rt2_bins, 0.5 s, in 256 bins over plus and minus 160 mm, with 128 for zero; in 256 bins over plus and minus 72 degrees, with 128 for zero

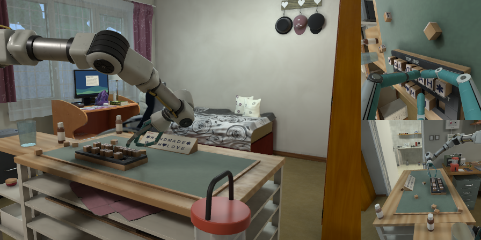R 223 -646 89, 52 57 -63, -77 -1 -64, 26, tips 0 -7 200, 6 3 199, -38 22 202. Base. Camera -1010 -601 398, 97 -18 -17, -19 -98 0

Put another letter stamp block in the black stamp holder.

0 149 110 129 114 174 112 217 128 128 128 128 128 128 127 129 127 128 128 128
